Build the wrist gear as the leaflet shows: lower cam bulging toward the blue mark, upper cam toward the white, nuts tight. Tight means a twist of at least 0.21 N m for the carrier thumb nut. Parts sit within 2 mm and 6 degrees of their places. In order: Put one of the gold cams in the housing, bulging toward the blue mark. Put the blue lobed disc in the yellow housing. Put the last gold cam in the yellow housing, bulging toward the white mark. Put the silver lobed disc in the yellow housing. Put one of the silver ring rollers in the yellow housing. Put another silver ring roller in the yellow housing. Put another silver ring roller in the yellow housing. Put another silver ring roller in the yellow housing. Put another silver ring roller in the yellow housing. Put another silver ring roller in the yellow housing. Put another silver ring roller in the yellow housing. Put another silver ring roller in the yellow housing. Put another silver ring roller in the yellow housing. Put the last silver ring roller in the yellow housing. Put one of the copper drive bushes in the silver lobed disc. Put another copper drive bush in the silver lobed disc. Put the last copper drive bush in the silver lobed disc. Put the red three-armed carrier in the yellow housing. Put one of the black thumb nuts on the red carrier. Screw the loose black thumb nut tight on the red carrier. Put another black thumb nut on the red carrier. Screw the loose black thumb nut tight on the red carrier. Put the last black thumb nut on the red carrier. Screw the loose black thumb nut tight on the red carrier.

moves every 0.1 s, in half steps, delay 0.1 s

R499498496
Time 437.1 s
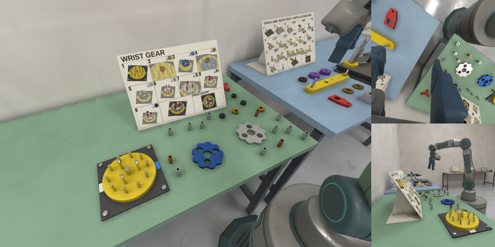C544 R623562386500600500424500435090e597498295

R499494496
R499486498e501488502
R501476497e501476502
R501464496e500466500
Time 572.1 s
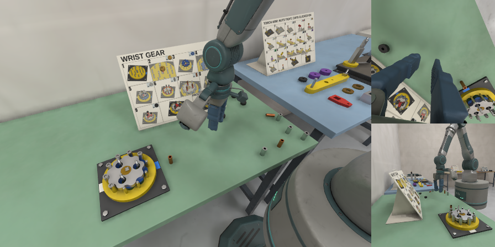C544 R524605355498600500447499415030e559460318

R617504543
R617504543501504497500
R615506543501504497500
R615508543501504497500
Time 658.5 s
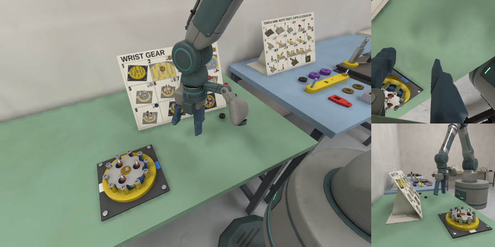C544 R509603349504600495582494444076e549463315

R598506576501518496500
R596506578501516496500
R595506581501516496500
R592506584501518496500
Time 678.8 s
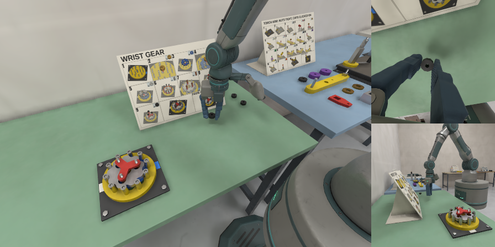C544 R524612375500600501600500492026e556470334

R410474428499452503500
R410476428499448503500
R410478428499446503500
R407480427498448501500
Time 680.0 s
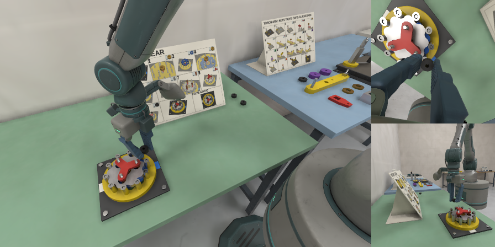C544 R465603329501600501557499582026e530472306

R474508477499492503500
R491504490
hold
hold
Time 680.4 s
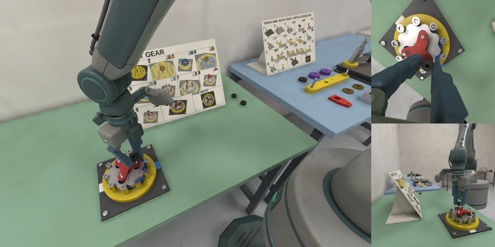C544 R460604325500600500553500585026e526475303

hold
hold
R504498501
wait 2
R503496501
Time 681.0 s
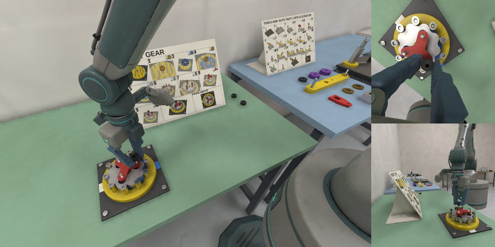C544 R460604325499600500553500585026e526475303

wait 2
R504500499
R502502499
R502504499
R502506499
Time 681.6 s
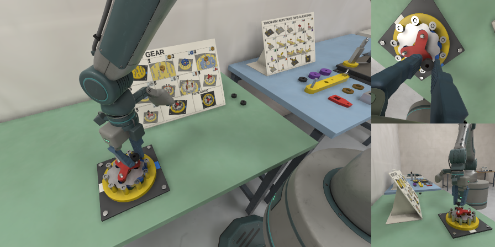C544 R460605326499600500553500585026e526475303

R504506499
R504506499
R502504499
R502502499
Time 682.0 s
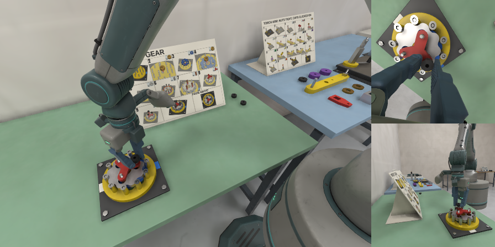C544 R460606326499600500553500585026e525476304

hold
hold
R508498498500548500500
R510498493500598500500
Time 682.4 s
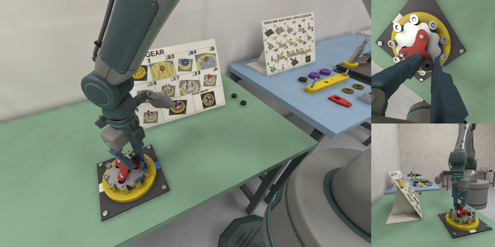C544 R460607325500600500553500585026e525477304

R510498491498616501500
R509498489498616501500
R505498488498616501500
R502498487499618503500
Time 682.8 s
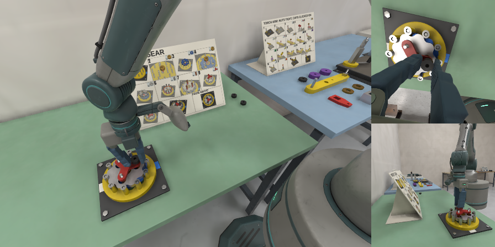C544 R461607323500600501598500521026e526476303

R498498488499618503500
R496498489499616503500
R495498491499616503500
R493498492501616502500
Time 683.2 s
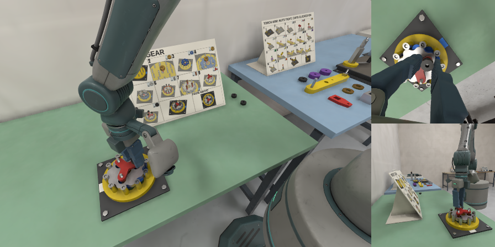C544 R461607321500600500577500437026e525476301

R490498495501616502500
R491498497501616502500
R490498501501616502500
R490498503501616502500
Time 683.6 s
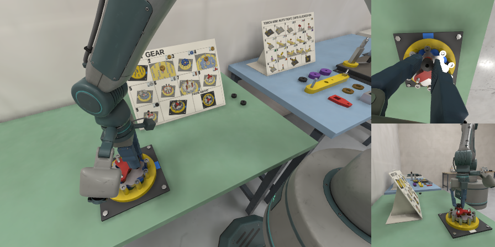C544 R458607319500600500500500400026e524477301

R492498507501616502500
R492498509501616502500
R495498512503616501500
R498498513503616501500
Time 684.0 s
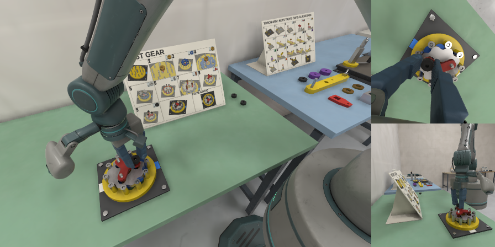C544 R455607321500600499422499437026e523478302

R500498513502616499500
R502498514502616499500
R506498513502616499500
R508496512502616499500
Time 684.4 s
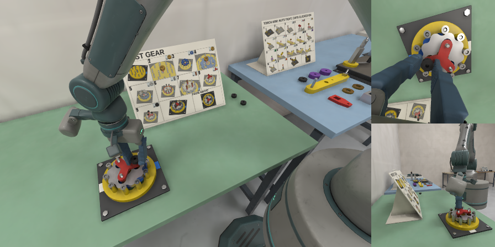C544 R455607323499600499402499521026e522479303

R512496511502616499500
R513496508502616499500
R514496506500616500500
R514496504500608500500
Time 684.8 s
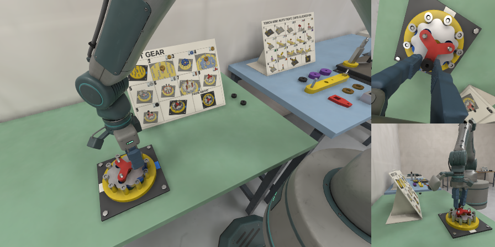C544 R457607326499600500454500589026e524478304

R511496503499568498500
R505496503499524498500
R503496501
hold
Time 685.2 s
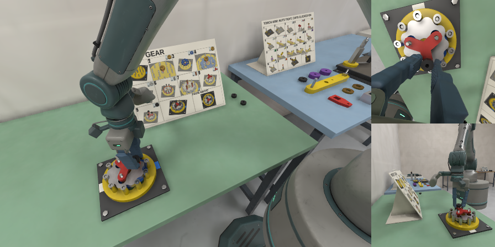C544 R458607326499600500505500600026e524477304

R503496501500498500514
R503496501500498500510
hold
R502498499500500500500
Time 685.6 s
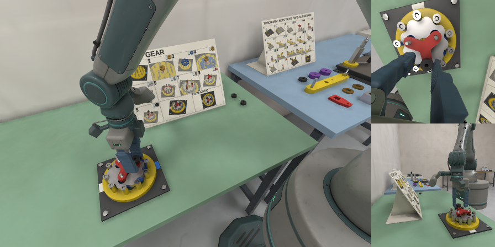C544 R458607326499600500505500600040e524477304

hold
R503498503
R502496506500492500500
R497496503500450500500
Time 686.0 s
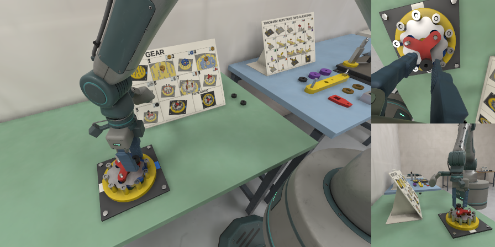C544 R458607327499600500504500600036e524477304

R491498497500406500500
R487498494500386500500
R487498492501384502500
R492496488501384502500
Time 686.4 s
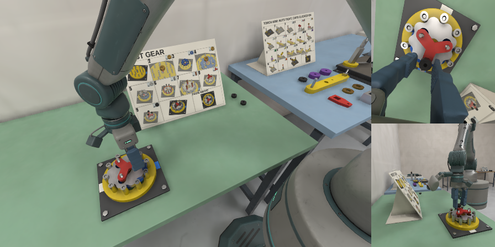C544 R456607326500600500439500580036e523479304

R495496485500384500500
R497496484500384500500
R499498484498384501500
R505496484498384501500
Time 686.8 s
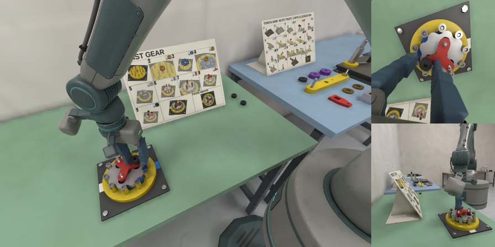C544 R454607323500600501400500503036e522479303

R510496484498384501500
R512496486498384501500
R515498487500384500500
R516498491500384500500
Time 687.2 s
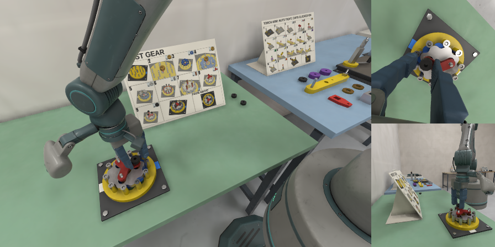C544 R455607320499600500434500425036e523478301

R519498494498384501500
R518496498498384501500
R520496502500384500500
R518498505502384499500
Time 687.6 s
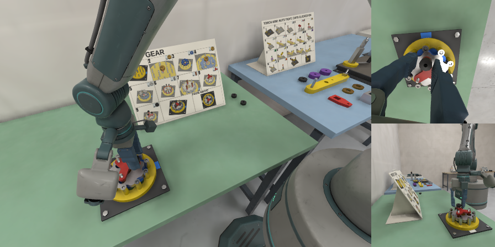C544 R459607319499600500517500402036e524476300

R518498509501384497500
R514498512499384498500
R511498513500384500500
R509496514500384500500
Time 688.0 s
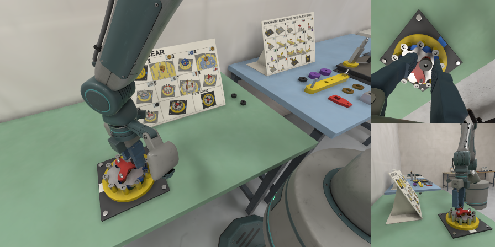C544 R462607321499600500587501451036e526475301

R507496517502384499500
R502496518502384499500
R497498516500382500500
R494498513500382500500
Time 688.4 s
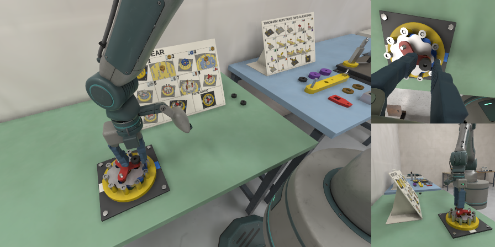C544 R462607324499600500593501537036e526475303

R493498511502392499500
R496496508503434501500
R501496502501478502500
hold
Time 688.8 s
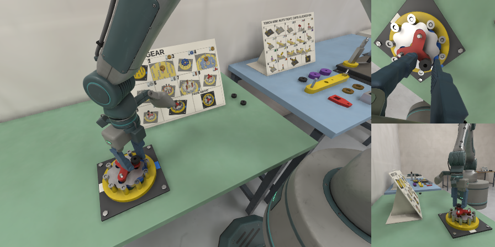C544 R460607326500600500552500585036e525477304

hold
R501498497500500500482
R501498496500500500500
R501498496
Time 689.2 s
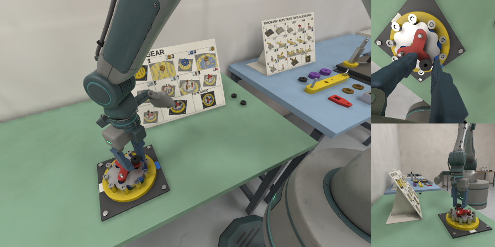C544 R460607326499600500552500585036e525476304

R501496497500508500500
R508496498500550500500
R510496493500594500500
R510496491500614500500
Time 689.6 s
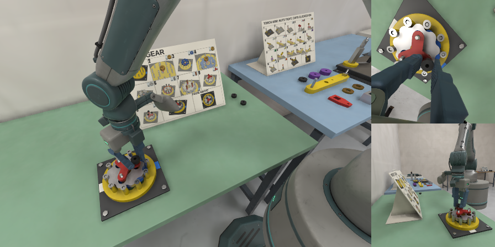C544 R460607325500600500572500569026e525476304

R509496489498618501500
R505496488498616501500
R502496487498616501500
R500496487498618501500
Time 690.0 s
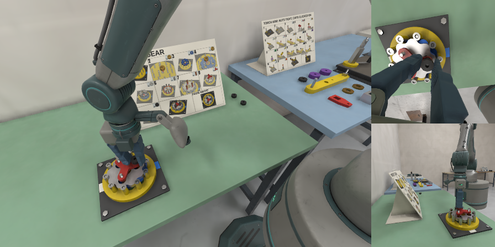C544 R461607322500600501599500488026e526476302

R496496489498618501500
R495496491501616502500
R493496492501616502500
R490496495499616503500
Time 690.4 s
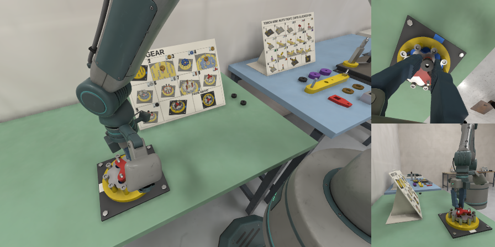C544 R460607320500600501552501415026e525476301

R489496497499616503500
R490496501501616502490
R490496503501616502500
R492494507501616502500
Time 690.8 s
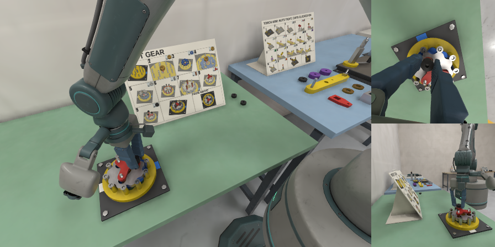C544 R457607320500600500467500406026e523477301

R492494509501616502500
R495494510503616501500
R498494513503616501500
R500494513503616501500
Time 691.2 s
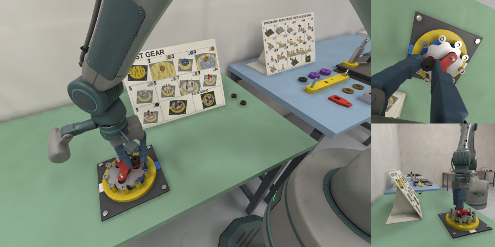C544 R455607322500600499406500466025e522478302

R502494514502616499500
R506494513502616499500
R509494514502616499500
R512494511502616499500
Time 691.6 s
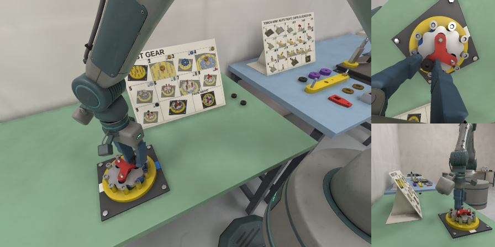C544 R455607324499600499414499552025e523479303

R513494508502616499500
R514494506499616498500
R514494504499608498500
R511494503499568498500
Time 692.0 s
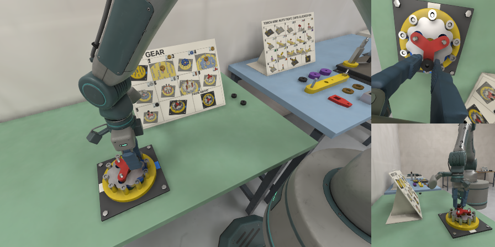C544 R458608326499600500485500599025e524478304

hold
R503494501499502498500
R503494501
hold
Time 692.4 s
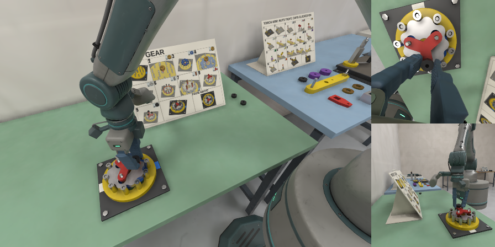C544 R458608326499600500505500600025e524477304

R503494501500500500515
R503494501500500500510
hold
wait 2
R503498501
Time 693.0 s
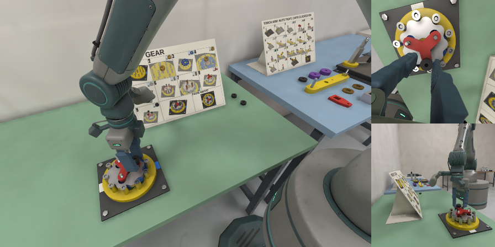C544 R458607326499600500506500600036e524477304

R502498506500490500500
R497498503500450500500
R491500499500406500500
R487500494500386500500
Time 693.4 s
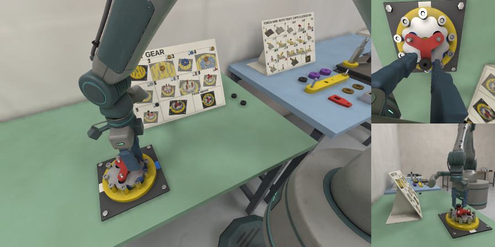C544 R457607327500600500480500598036e524478305

R489498491500384500500
R492496488500384500500
R493496485499384503500
R497496484499384503500
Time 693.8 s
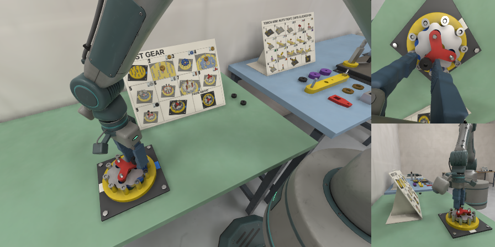C544 R455607325500600501411500546036e522479304

R501496483500384500500
R505496482500384500500
R507498483498384501500
R512498486498384501500
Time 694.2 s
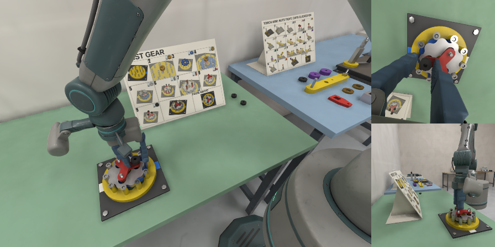C544 R454607321499600501408500460036e522479302

R515498489500384500500
R517496493500384500500
R519496494499384498500
R518496498499384498500
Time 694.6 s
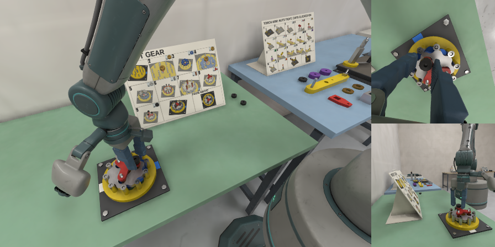C544 R457607319499600501473500404036e523477300

R520498502500384500500
R519498507500384500500
R518496509499384498500
R516498510499384498500
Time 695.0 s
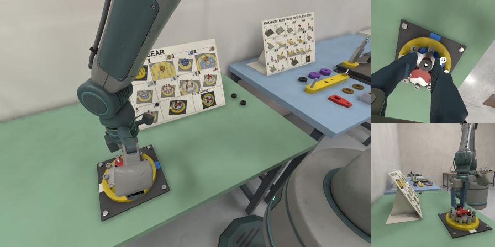C544 R460607320499600500558501418036e525475301

R512498513500384500500
R507498515500382500500
R505496517502384499500
R501496516502384499500
